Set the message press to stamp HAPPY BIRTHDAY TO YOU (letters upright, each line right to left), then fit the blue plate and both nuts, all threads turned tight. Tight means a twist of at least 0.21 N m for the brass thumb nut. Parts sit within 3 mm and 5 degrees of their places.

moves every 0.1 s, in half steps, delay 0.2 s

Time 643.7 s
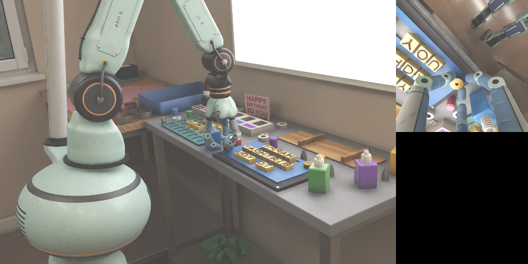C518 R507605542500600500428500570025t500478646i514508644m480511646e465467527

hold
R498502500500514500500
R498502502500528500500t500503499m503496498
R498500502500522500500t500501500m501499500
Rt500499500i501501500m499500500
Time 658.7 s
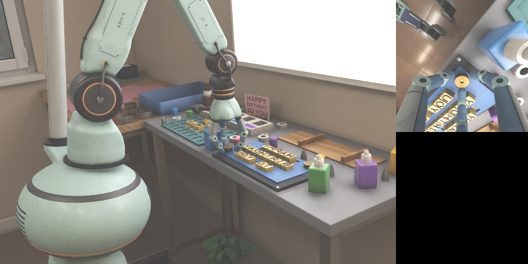C518 R509606543500600500563500578036t500474647i522513647m477513646e467468528

R500500500498390500500
R500500500500392500500
R500500500500392500500
R500500500500390500500
R500500500500390500500t500503499i497498499m503498499
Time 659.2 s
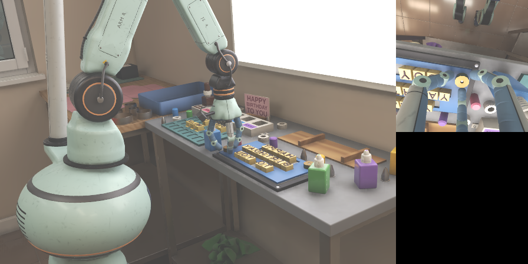C518 R509606543500600500467500594036t500474647i522513647m477513646e467468528

R500500500500392500500t500507497i492496497m507496497
R500500500500390500500t500505500i496498500m504498500
R500500500500390500500t500503501i498499501m502499501
R500500500500416500500t500498501i502501501m498501501
R500500500500460500500t500502498i496497497m503498498
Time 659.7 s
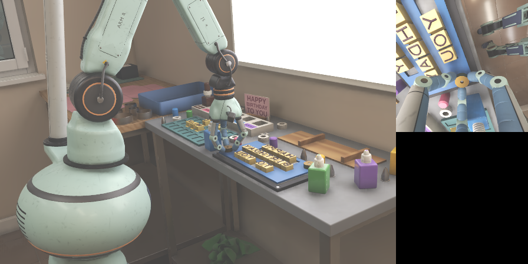C518 R509606543500600500402500519026t500479646i518511646m482511645e468468528

Rt500509496i489493495m511494495
Rt500512496i486492494m514492494
Rt500508497i489494496m510494496
R500500500500526500500
R500500500500568500500
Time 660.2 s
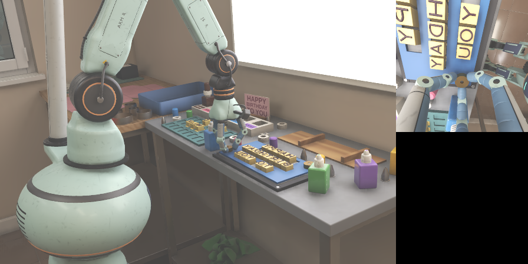C518 R509606543500600500400500491022t500481646i516510646m483510645e468468528

R500500500500598500500t500508497i489494495
R500500500500610500500i488493494m511494495
R500500500500610500500t500509496i487493493m512493494
R500500500500608500500
R500500500500610500500
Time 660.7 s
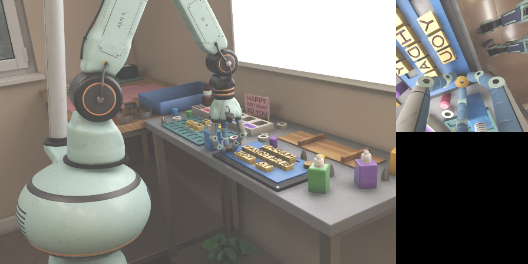C518 R509606543500600500421500561022t500481646i516509646m484510645e468468528

R500500500500610500500i487493494
R500500500500610500500
R500500500500608500500
R500500500500610500500
R500500500500610500500
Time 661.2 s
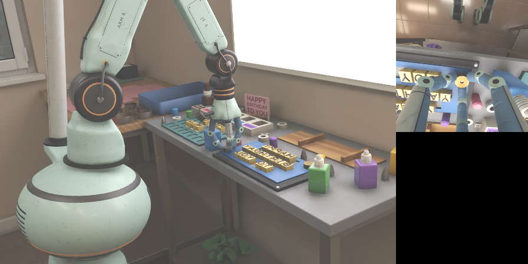C518 R509606543500600500511500599022t500481646i516509646m484510645e468468528

R500500500500608500500
R500500500500608500500
R500500500500610500500
R500500500500610500500
R500500500500610500500
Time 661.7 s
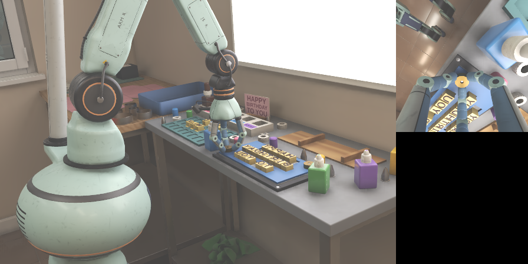C518 R509606543500600500591500542022t500481646i516509646m484510645e468468528

R500500500500610500500i487494493m511492494
R500500500500612500500
R500500500500610500500
R500498500500610500500
R500498500500610500500
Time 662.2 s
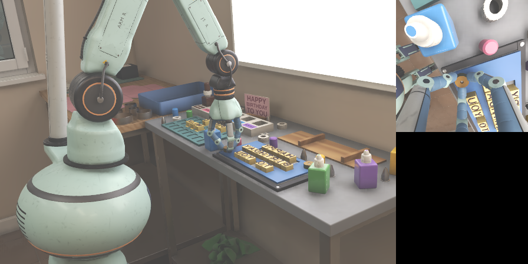C518 R510606543500600500583500444022t500481646i516510646m483509645e468468528

R500500500500608500500
R500500500500608500500
R500498500500610500500
R500498500500610500500
R500500500498608500500t500505498i494496497m506497497
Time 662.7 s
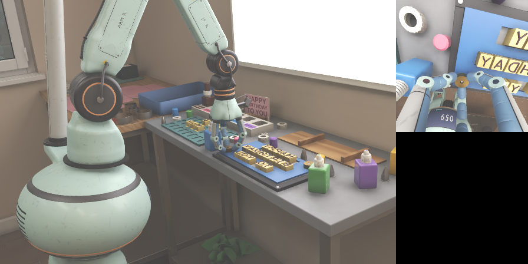C518 R510606543500600500494500400022t500481646i516510645m483509645e468468528

R500498500498608500500t500501500i499500500m501500500
Rt500498500i502501500m498501500
R500500500500474500500t500496500i503502500m496501500
R500500500500412500500
R500500500500392500500m498501500
